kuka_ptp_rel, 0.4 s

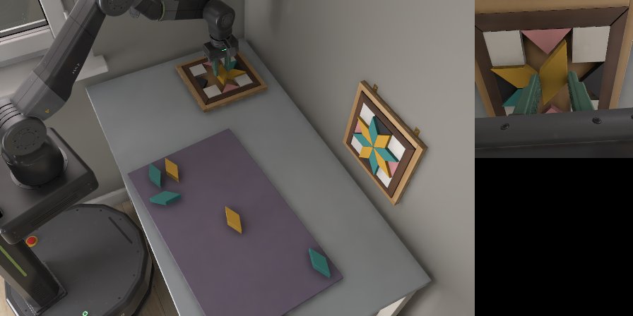R joints 1 61 53 0 67 103, 721 -75 71, -1 0 -100, -97 23 1, 34. Torso joints 433. Base. Camera -61 -997 1169, 41 44 -80, 73 -68 0

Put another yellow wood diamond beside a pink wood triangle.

PTP_REL {A1 -4.72, A2 4.73, A3 -9.84, A4 -0.33, A5 5.21, A6 6.98}
GRIP(0.4)
